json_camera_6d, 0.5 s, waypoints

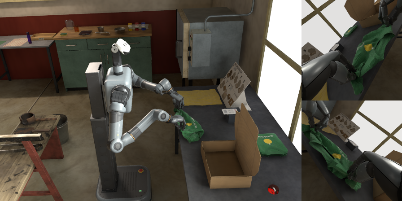R 210 189 1968, 32 77 55, 87 -47 16, 0, tips 15 42 124, 24 53 125, 6 55 126, -13 48 121. L 218 60 2197, 13 89 44, -90 -9 43, 0, tips 16 -39 124, 24 -54 126, 6 -55 124, -13 -48 121. Base. Camera 1210, -4 -87 -48
{"right": {"position": [0.210, 0.189, 1.968], "rotation": [-0.383, -0.428, 0.819, 0.866, -0.475, 0.157], "gripper": 0.000, "thumb": [0.015, 0.042, 0.124], "index": [0.024, 0.053, 0.125], "middle": [0.006, 0.055, 0.126], "ring": [-0.013, 0.048, 0.121]}, "left": {"position": [0.218, 0.060, 2.197], "rotation": [-0.416, 0.453, -0.789, -0.901, -0.086, 0.426], "gripper": 0.000, "thumb": [0.016, -0.039, 0.124], "index": [0.024, -0.054, 0.126], "middle": [0.006, -0.055, 0.124], "ring": [-0.013, -0.048, 0.121]}, "base": [0.000, 0.000, 0.000]}

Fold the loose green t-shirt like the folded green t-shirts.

{"right": {"position": [0.213, 0.178, 1.963], "rotation": [-0.367, -0.432, 0.824, 0.869, -0.475, 0.138], "gripper": 0.000, "thumb": [0.021, 0.076, 0.106], "index": [0.022, 0.031, 0.115], "middle": [0.006, 0.041, 0.119], "ring": [-0.013, 0.047, 0.121]}, "left": {"position": [0.222, 0.049, 2.193], "rotation": [-0.408, 0.456, -0.791, -0.901, -0.060, 0.430], "gripper": 0.000, "thumb": [0.022, -0.073, 0.106], "index": [0.022, -0.031, 0.115], "middle": [0.006, -0.046, 0.120], "ring": [-0.012, -0.048, 0.121]}, "base": [0.000, 0.000, 0.000]}
